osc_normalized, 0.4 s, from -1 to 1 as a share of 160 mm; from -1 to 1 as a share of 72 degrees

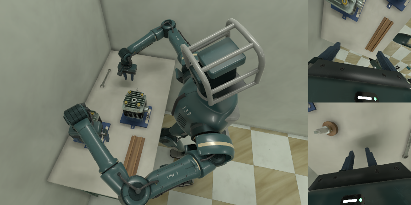R 403 -378 67, 0 -1 -100, 97 -22 0, 34. L 510 132 277, 0 0 -100, -100 1 0, 110. Base. Camera 271 432 1016, -3 -54 -84, -100 3 1

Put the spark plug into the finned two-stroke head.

[-0.107, 0.230, 0.103, 0.001, 0.002, 0.551, 0.38, 0.000, 0.000, 0.000, 0.000, 0.000, 0.000, -1.00, 0.000, 0.000, 0.000]
